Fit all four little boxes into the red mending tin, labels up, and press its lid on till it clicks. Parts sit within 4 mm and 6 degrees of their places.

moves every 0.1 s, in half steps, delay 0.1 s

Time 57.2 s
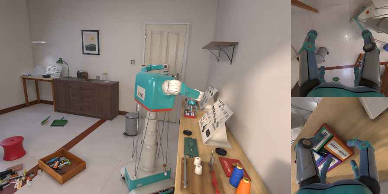C514 R632635659500600501597501476098t500444622i534500622m500555623r463500623e620573587 L565576726500600500539500408126t500573623i573500623m500427623r427500623e497535750

Ri498500501r506500501
Rm500497500r507500501
Rr505500500
Rr507500500
R498498500r509500499
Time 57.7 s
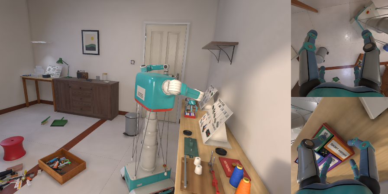C514 R632635659500600501597501476087t500450623i535500623m500550623r462500623e620573587 L565576726500600500539500408126t500573623i573500623m500427623r427500623e497535750

Rr504500500
R499494498t500505500i496500500m500496500r503500500
R497478493t500513500i495500500m500488500r504500500
R493460484m500488500
R488452456t500512500i495500500m500488500
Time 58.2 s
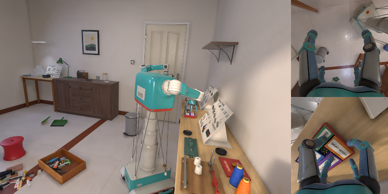C514 R632634659500600501597501476082t500453623i533500623m500548623r469500623e621573586 L565576726500600500539500408126t500573623i573500623m500427623r427500623e497535750

R483450424t500512500i496500500m500488500e546486416
R479454405t500508500m500488500
R476460400t500508498i487500496m500487497r513500496
R476464400t500503500i499500500m500497500r500500501 L498498500
R477464398t500507498i492500498m500491497r507500498
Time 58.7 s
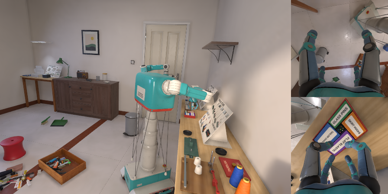C514 R628621639501600502597500476043t500472623i525500622m500528623r475500622e631570565 L565576726500600500539500408126t500573623i573500623m500427623r427500623e497535750

R477466396t500500501i505500502m500501501r494500502
R477468396499498504500
R477468396
R479470396
R480472395r499500500
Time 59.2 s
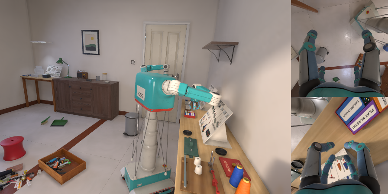C514 R623613613500600502597501477038t500474623i525500623m500525623r475500623e634567538 L565576726500600500539500408126t500573623i573500623m500427623r427500623e497535750

R480474395e477468396
R482474395
R484476395
R484480393
R485482398
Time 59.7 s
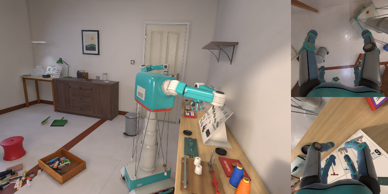C514 R619606581500600502597500477040t500474623i526500623m500526623r473500623e627559508 L565576726500600500539500408126t500573623i573500623m500427623r427500623e497535750

R487486425498498500500
R493490453
R496492466
R496494464
R496494466e468500470
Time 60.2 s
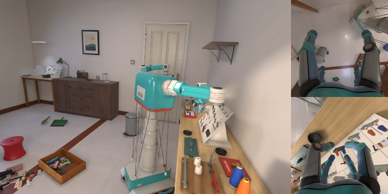C514 R616603563500600501598500478040t500474623i526500623m500526623r473500623e614548490 L565576726500600500539500408126t500573623i573500623m500427623r427500623e497535750

R495494468e470546472 Le500500500
R494494466500498502500e468584472
R495494460e464602479
R495494454e457596482
R495494452e454550479
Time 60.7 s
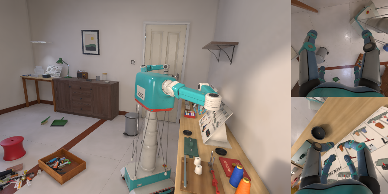C514 R615602554499600501598501479040t500474623i526500623m500526623r473500623e604562482 L565576726500600500539500408126t500573623i573500623m500427623r427500623e497535750

R495494452e447488463
R493492441
R493492426
R491494416
R492496404e401530468
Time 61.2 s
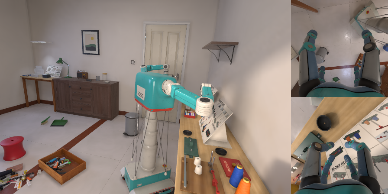C514 R614601537499600501598501479040t500474623i526500623m500526623r473500623e587564472 L565576726500600500539500408126t500573623i573500623m500427623r427500623e497534750

R494496394e392508468
R496498388498498500500e391486472
R498502388e404474481
R500506389e413464486
R503510390e433476495
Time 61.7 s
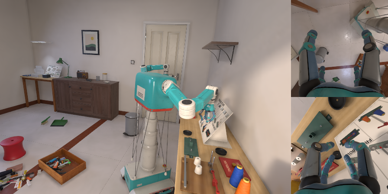C514 R613601509499600501598501479040t500474623i526500623m500526623r473500623e559565464 L565576726500600500539500408126t500573623i573500623m500427623r427500623e497535750

R507512391e451494499
R511518392
R515526395498498500500
R520530398
R525538401e510516502
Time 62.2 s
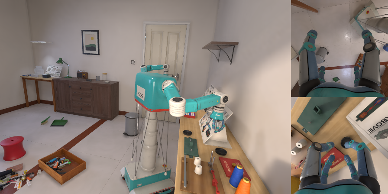C514 R616605482499600501598501479040t500474623i526500623m500526623r473500623e547563464 L565576726500600500539500408126t500573623i573500623m500427623r427500623e497535750

R531542405e524514502
R534546409498500500500e533512502
R535548412e543510502
R536548416
R532542423
